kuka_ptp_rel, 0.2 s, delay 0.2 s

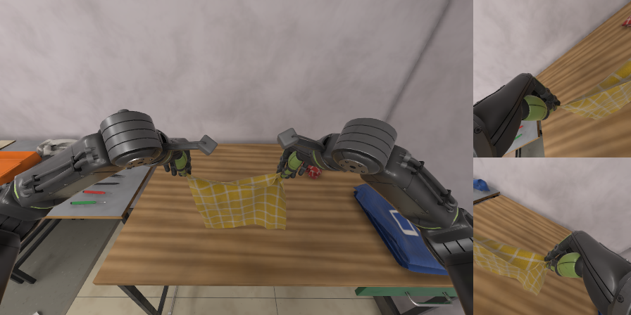R joints 65 39 -41 128 50 -101 67, 475 -121 1095, 14 24 -96, 99 -1 14, 0, tips 14 47 124, 23 55 127, 4 44 123, -12 47 121, -28 49 109. L joints 79 39 -56 126 51 -106 68, 478 134 1095, 14 1 -99, -99 0 -14, 0, tips 13 -49 123, 22 -52 126, 4 -49 125, -13 -47 121, -27 -49 109. Torso joints 423. Base. Head 0 36. Camera 126 0 1408, 80 0 -60, 0 -100 0

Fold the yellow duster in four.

R: PTP_REL {A1 3.23, A2 2.28, A3 -3.30, A4 3.39, A5 3.28, A6 -0.42, A7 4.77}
L: PTP_REL {A1 2.83, A2 1.81, A3 -2.12, A4 3.32, A5 3.92, A6 0.27, A7 3.59}
SET_torso({t1 -0.9})
